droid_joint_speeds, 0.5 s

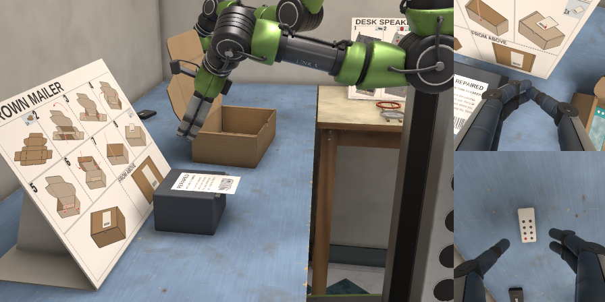R joints 48 18 77 17 -58 152, 473 -624 885, 0 0 -100, -91 42 0, 62, tips 0 -40 145, 12 39 147, -12 39 146. L joints -5 -12 116 39 -78 87, 475 122 931, 42 0 -91, 0 -100 0, 0, tips 0 3 144, 12 -5 146, -12 -5 146. Torso joints 722. Base. Camera 408 1092 1252, -1 -94 -35, -100 2 -1

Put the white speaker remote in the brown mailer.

[0.00, 0.03, -0.14, 0.02, 0.10, -0.04, 0.51, 0.000, 0.000, 0.000, 0.000, 0.000, 0.000, 0.000, 0.000, 0.000, 0.00, 0.00, 0.00, 0.00, 0.00, 0.00, 1.00, 0.000, 0.000, 0.000, 0.000, 0.000, 0.000, 0.000, 0.000, 0.000, 0.000, 0.000, 0.000, 0.000]
